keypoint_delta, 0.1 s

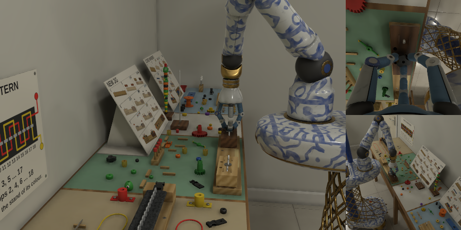R 209 420 1325, 1 100 0, 81 0 -58, 24, tips 0 -20 147, 17 10 147, -17 11 147. Base. Camera 503, 0 27 96, 100 1 0

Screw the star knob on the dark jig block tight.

R500500500503499497496499503t500500500i499500500m501498499 B500500500
